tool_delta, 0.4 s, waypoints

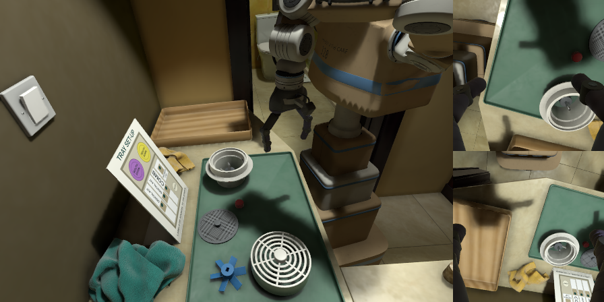R 162 221 818, 0 100 0, 21 0 -98, 126, tips 0 -74 146, 0 74 147. L 115 369 516, 0 100 0, -92 0 -38, 90, tips 0 53 146, 0 -53 147. Base. Camera 597, -6 60 80, 100 10 0

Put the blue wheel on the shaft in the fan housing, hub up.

R500502500500500500500 L502500500500500500501t500500500i500500500 B555595448
